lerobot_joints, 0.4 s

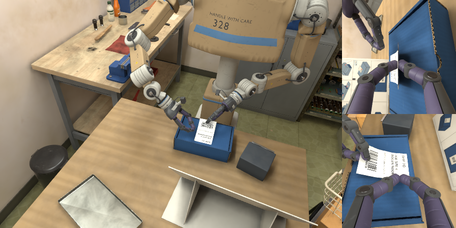R joints 47 29 -64 71 -53 12 116, 409 -72 123, 3 79 -61, 100 -4 0, 0, tips 0 -6 145, 0 8 146. L joints -8 12 -54 103 17 -26 22, 333 -14 112, 70 -54 -47, -57 -3 -82, 0, tips 0 5 145, 0 -7 146. Torso joints 732. Base. Camera 1150 59 887, -70 -22 -68, -33 94 4
{"right_j1.pos": 46.6, "right_j2.pos": 28.9, "right_j3.pos": -63.7, "right_j4.pos": 70.9, "right_j5.pos": -52.9, "right_j6.pos": 11.7, "right_j7.pos": 115.6, "right_grip.pos": 0, "right_thumb_x.pos": 0.0, "right_thumb_y.pos": -5.9, "right_thumb_z.pos": 145.1, "right_index_x.pos": 0.0, "right_index_y.pos": 7.5, "right_index_z.pos": 146.0, "left_j1.pos": -8.3, "left_j2.pos": 11.9, "left_j3.pos": -53.8, "left_j4.pos": 103.3, "left_j5.pos": 17.1, "left_j6.pos": -26.5, "left_j7.pos": 21.9, "left_grip.pos": 0, "left_thumb_x.pos": 0.0, "left_thumb_y.pos": 4.6, "left_thumb_z.pos": 145.3, "left_index_x.pos": 0.0, "left_index_y.pos": -7.4, "left_index_z.pos": 146.0, "t1.pos": 731.8, "forward.pos": 0.0, "left.pos": 0.0, "turn_left.pos": 0.0}

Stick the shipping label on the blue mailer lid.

{"right_j1.pos": 46.1, "right_j2.pos": 19.6, "right_j3.pos": -67.0, "right_j4.pos": 59.2, "right_j5.pos": -48.9, "right_j6.pos": 11.9, "right_j7.pos": 111.1, "right_grip.pos": 0, "right_thumb_x.pos": 0.0, "right_thumb_y.pos": -3.9, "right_thumb_z.pos": 143.8, "right_index_x.pos": 0.0, "right_index_y.pos": 3.5, "right_index_z.pos": 144.8, "left_j1.pos": -6.3, "left_j2.pos": 11.6, "left_j3.pos": -51.0, "left_j4.pos": 104.0, "left_j5.pos": 9.8, "left_j6.pos": -35.5, "left_j7.pos": 30.2, "left_grip.pos": 0, "left_thumb_x.pos": 0.0, "left_thumb_y.pos": -3.0, "left_thumb_z.pos": 140.8, "left_index_x.pos": 0.0, "left_index_y.pos": 6.7, "left_index_z.pos": 139.3, "t1.pos": 731.8, "forward.pos": 0.0, "left.pos": 0.0, "turn_left.pos": 0.0}
